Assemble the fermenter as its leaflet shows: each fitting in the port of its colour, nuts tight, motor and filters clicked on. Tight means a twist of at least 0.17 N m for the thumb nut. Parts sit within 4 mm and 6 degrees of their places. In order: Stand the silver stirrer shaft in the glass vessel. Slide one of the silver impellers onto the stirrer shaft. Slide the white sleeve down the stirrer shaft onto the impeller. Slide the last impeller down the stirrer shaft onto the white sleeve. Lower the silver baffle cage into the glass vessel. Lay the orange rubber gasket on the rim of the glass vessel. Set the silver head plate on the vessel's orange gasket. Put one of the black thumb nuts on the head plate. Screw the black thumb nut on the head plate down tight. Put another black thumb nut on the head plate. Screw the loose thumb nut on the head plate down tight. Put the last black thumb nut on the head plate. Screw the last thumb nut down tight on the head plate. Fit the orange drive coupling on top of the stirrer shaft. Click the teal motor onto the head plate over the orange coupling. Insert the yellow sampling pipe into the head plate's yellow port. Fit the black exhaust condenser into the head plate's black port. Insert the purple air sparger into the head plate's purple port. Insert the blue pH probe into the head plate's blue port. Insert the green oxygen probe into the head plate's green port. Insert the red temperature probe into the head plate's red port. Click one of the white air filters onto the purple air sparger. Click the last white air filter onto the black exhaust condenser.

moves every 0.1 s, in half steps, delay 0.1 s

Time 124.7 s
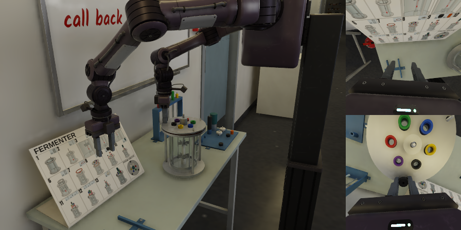C520 R487616551500600500484500401024e542523594 L436615474500600500566500575044e482502434

R504500501500562500500
hold
hold
R502496501500492500500
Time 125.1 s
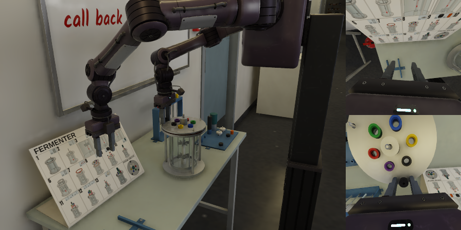C520 R487617551500600500448500414034e543525594 L436615474500600500566500575044e482502434

R502498501500458500500
R503498499500420500500
R503498499500402500500
R503498499500398500500
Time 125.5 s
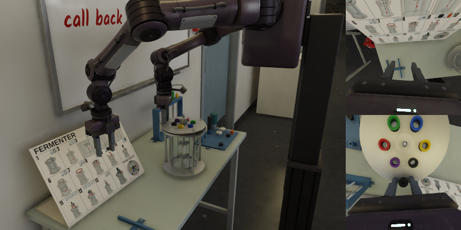C520 R487616551501600500487500401034e542523593 L436615474500600500566500575044e482502434

R504498501500398500500e486474493
R503498502500400500500
R503498502499400502500
R503498502500400500500e485472490
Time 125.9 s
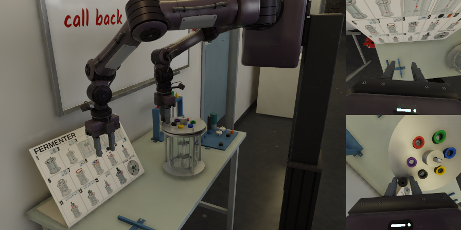C520 R487617551501600500561500421034e540518593 L436615474500600500566500575044e482502434

R503498502500400500500
R503498499498400499500
R503498499498400499500
R502498501499400502500e484468484
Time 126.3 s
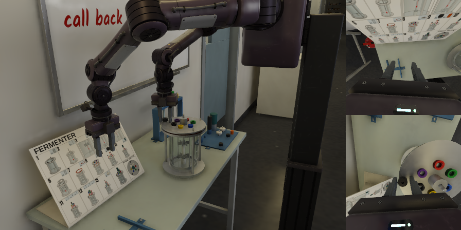C520 R487617551501600500599499486034e537512592 L436615474500600500567500575044e482502434

R503498502499398502500
R504496501500398500500
R504498501500400500500
R504498501500400500500
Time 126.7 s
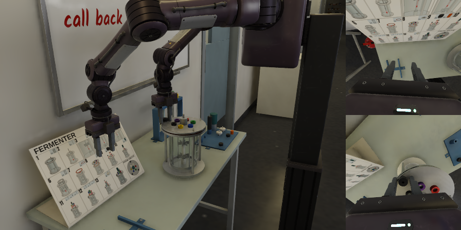C520 R487616551501600500580499560034e535505590 L436615474500600500566500575044e482502434

R503498502500400500500
R502498501499400502500e493482486
R502498501497400501500e496500495
R504498501498400499500e499506497
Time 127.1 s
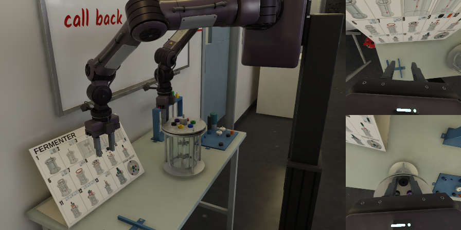C520 R487616551500600500515500599034e533499587 L436615474500600500566500575044e482502434

R505500503500400500500e496500492
R503498502500398500500e497502493
R503498499500398500500e501506496
R503498499499400502500e498506499
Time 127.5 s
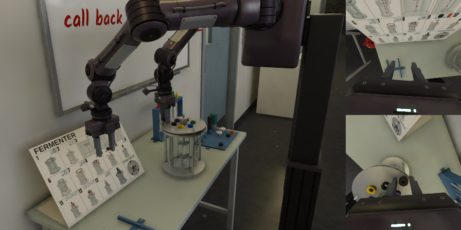C520 R487616551501600500441500581034e533499586 L436615474500600500566500575044e482502434

R504498501499400502500e497502498
R503498502500400500466e499506497
R503498502500400500500e496504495
R504500501500406500500
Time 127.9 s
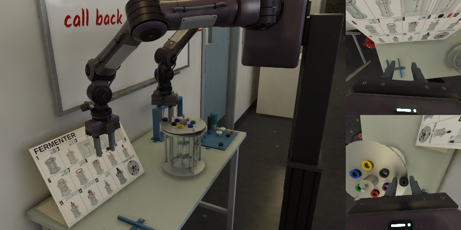C520 R487616551500600500402500518034e533499587 L436615474500600500567500575044e482502434

R503498499500442500500
R503498499500480500500
hold
hold
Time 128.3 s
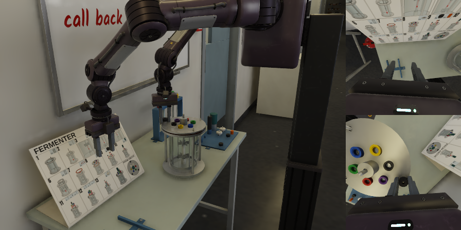C520 R486616551500600500402500481024e532497585 L436615474500600500566500575044e482502434

hold
hold
R504498501500544500500
R504498501500588500500
R506498502500602500500
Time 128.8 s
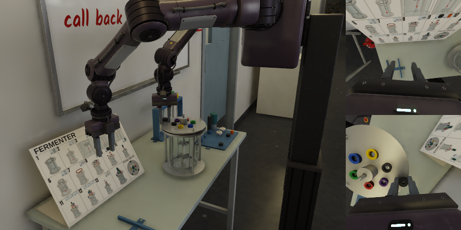C520 R486616551500600500400500504024e533498586 L436615474500600500566500575044e482502434

R506498502500602500500
R506498502500602500500
R506498502500602500500
R507498500500602500500
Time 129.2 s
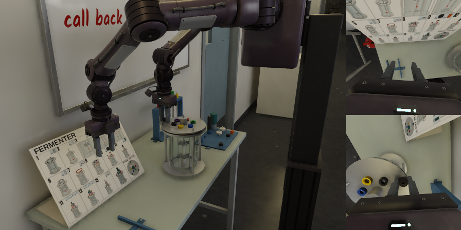C520 R486616551501600500432500573024e535505590 L436615474500600500566500575044e482502433

R507498500500602500500
R507500500500602500500
R507500500500602500500
R507500500500602500500
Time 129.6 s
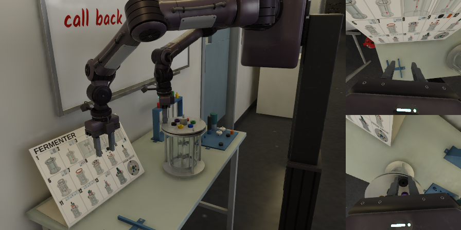C520 R486616551500600500503500600024e538512593 L436615475500600500567500575044e482502433

R507500500500602500500
R507500500500600500500
R507500500500602500500
R507500500501602498500
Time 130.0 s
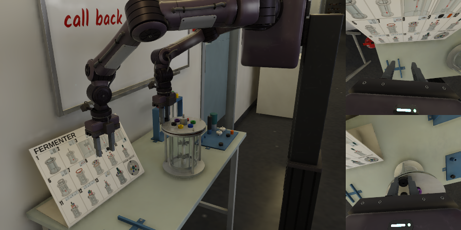C520 R486617551500600500572500570024e540519594 L436615474500600500566500575044e482502433

R506500499501602498500
R506500499501602498500e499510490
R506500499500598500500e496500492
R506500499500574500500
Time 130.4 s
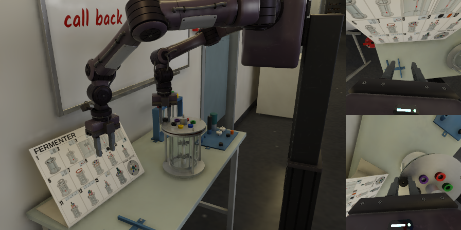C520 R486617551500600500600500500024e542523594 L436615475500600500566500575044e482502434

R506500502500548500500e494500494
R506500502501536498500
R506500502501534498500e496498492
R506500502500534500500
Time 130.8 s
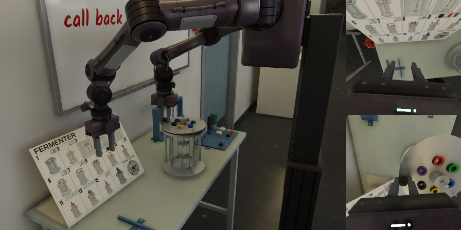C520 R486617551500600500593500464022e542523593 L436615474500600500566500575044e482502434

R506500502500534500500
R506500502500536500500
R506500502500536500500e496498495
R504498501500494500500e496498495
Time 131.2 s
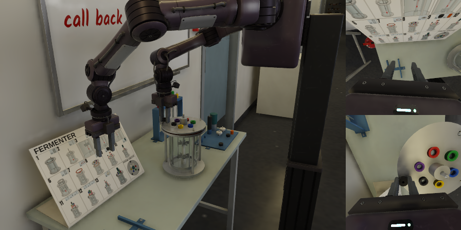C520 R486617551500600500581500441022e542524593 L436615474500600500566500575044e482502434

hold
hold
hold
hold
R504498501500540500500e493494493
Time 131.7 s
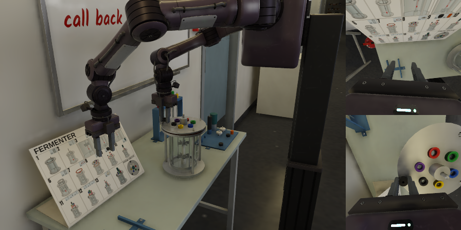C520 R486617551500600500584500445022e542524593 L436615474500600500566500575044e482502434

R504498501500582500500e496496495
R504498501500600500500e498498496
R504498501500600500500e496498495
R504498501500576500500e496496495
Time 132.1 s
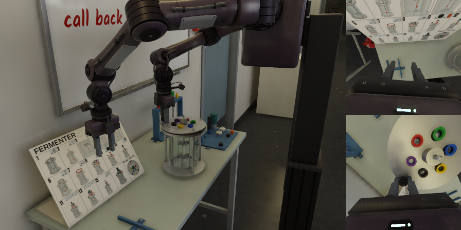C520 R486617551500600500541500409022e542523593 L436615475500600500567500575044e482502434

R504498501500468500500e497502493
hold
hold
hold
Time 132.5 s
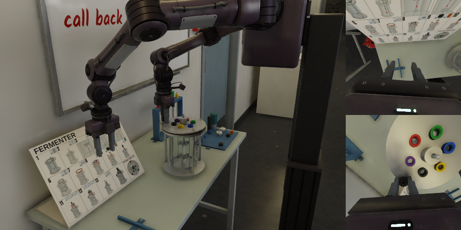C520 R486617551501600500545500411022e542523593 L436615474500600500566500575044e482502434

hold
R503498499500538500500e496498495
R503498499500580500500e498500496
R503498499499600502500e498502496
R504498501501596503510e498502496
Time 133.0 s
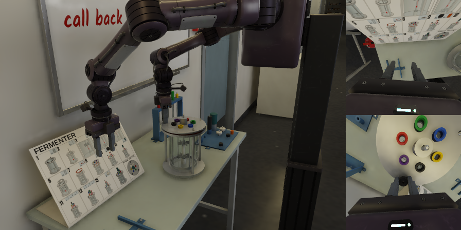C520 R486617551501600500509500400024e542523593 L436615475500600500567500575044e482502434

R504498501500560500500
hold
hold
hold
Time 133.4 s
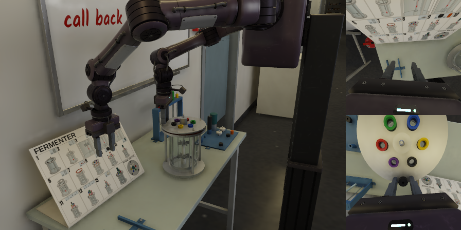C520 R486616551500600500473500404033e542524593 L436615474500600500566500575044e482502434

hold
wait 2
R506470506500498500500e493472507
R507446514500492500507e492448519
R513456535500480500500e504454529
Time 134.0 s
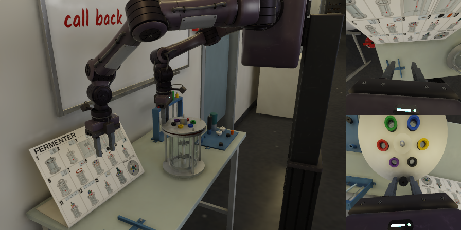C520 R486614552501600500474500403033e542521594 L436615474500600500567500575044e482502434

R519480554500470500500e519470539
R524496562500464500500
R525504563500462500500
R526506558500464500500
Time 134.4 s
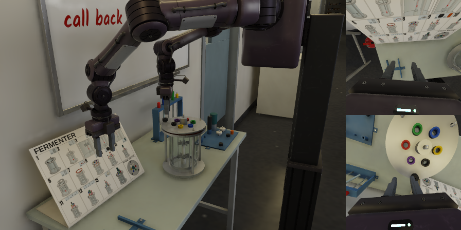C520 R490609562500600500494500400040e545514603 L436615474500600500567500575044e482502434

R528510555500464500500
R529512553500464500500
R531512554500464500500
R532512553500464500500
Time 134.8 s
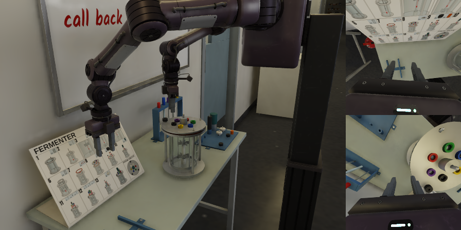C520 R495611574500600500523500403040e552512611 L436615474500600500566500575044e482502434

R534514554500462500500
R535516552500462500500e524486521
R537516549500464500500e527488521
R538518544500464500500e528496519
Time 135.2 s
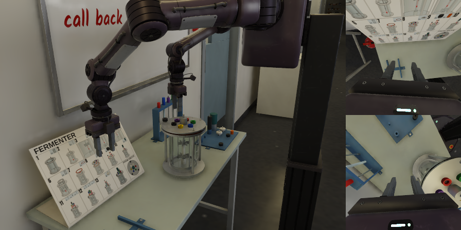C520 R502614586500600500550500413040e559510617 L436615475500600500566500575044e482502434

R539520546502464501500e527494518
R539518543502464501500e529496517
R540518541500464500500e530500516
R544522539500464500500e529498515
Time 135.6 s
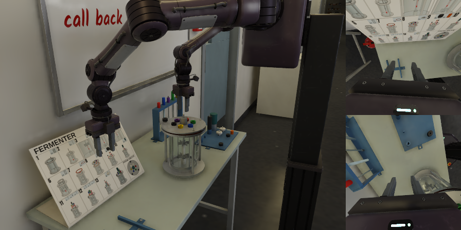C520 R510619596500600501572501430040e567508622 L436615475500600500566500575044e482502434

R542522538500464500500e525498512
R541522535500464500500e522496510
R543522533500464500500
R544522532500462500500
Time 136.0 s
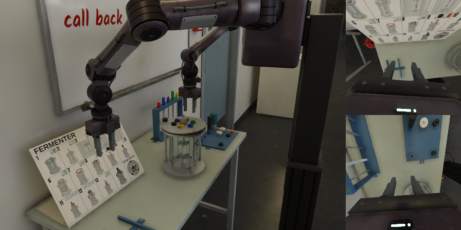C520 R519624605500600501588500453040e574507625 L436615475500600500566500575044e482502434

R546524531500462500500e528506509
R548526530500464500500e535514509
R547526527500464500500e532514507
R545524526500464500500e530512506
